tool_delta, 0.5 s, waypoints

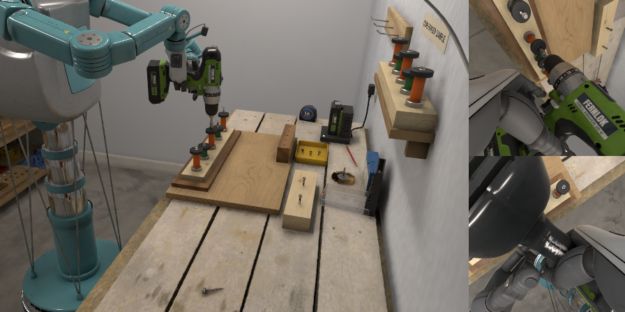R -153 384 1304, 0 68 73, -4 73 -68, 0, tips 21 57 110, 21 45 88, 5 37 79. L -114 368 1285, 7 -25 -96, -2 -97 25, 70, tips 15 12 123, 16 -101 125, 6 -43 74. Base. Camera 648, 1 44 90, 100 -3 0

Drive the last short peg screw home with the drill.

R499497489498498494500t509529474i499491490m501498490 L499506504500506502499t500500500i500496498m501500500 B500500500
